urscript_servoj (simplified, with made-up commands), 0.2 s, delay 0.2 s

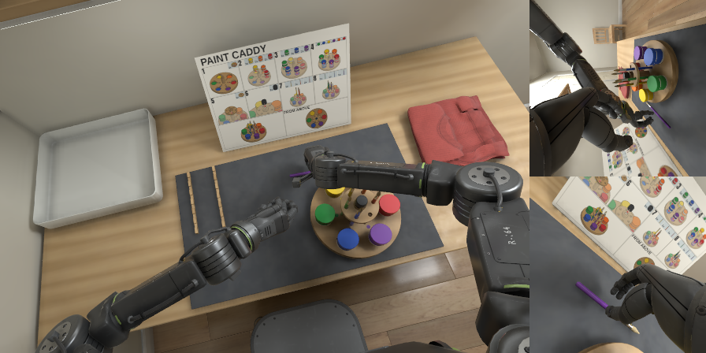R joints 58 33 -93 86 24 -56 81, 562 -133 49, 0 0 -100, 100 -5 0, 19, tips 13 24 104, 20 55 105, 6 55 105, -8 34 55, -18 33 50. L joints 35 43 -67 131 24 -43 -30, 417 0 213, 74 -17 -65, 17 98 -7, 38, tips 12 -14 104, 20 -65 105, 5 -65 105, -8 -34 55, -18 -33 49. Torso joints 790. Base. Camera 195 10 894, 40 0 -91, -22 -97 -9
right: servoj([1.0166, 0.5805, -1.6263, 1.4996, 0.4137, -0.9753, 1.4071])
right: rq_move(196)
right: set_thumb([0.013, 0.024, 0.104])
right: set_index([0.020, 0.055, 0.105])
right: set_middle([0.006, 0.055, 0.105])
right: set_ring([-0.008, 0.034, 0.055])
right: set_little([-0.018, 0.033, 0.050])
left: servoj([0.6167, 0.7562, -1.1704, 2.2933, 0.4128, -0.7543, -0.5247])
left: rq_move(136)
left: set_thumb([0.012, -0.014, 0.104])
left: set_index([0.020, -0.065, 0.105])
left: set_middle([0.005, -0.065, 0.105])
left: set_ring([-0.008, -0.034, 0.055])
left: set_little([-0.018, -0.033, 0.049])
set_torso([0.790])
set_base([0.000, 0.000, 0.0000])

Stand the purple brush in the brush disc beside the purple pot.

right: servoj([0.9738, 0.5452, -1.6260, 1.4168, 0.3780, -0.9289, 1.4221])
right: rq_move(197)
right: set_thumb([0.013, 0.025, 0.104])
right: set_index([0.020, 0.054, 0.105])
left: rq_move(137)
left: set_thumb([0.013, -0.014, 0.104])
left: set_little([-0.018, -0.032, 0.049])
set_base([0.000, 0.000, -0.0002])
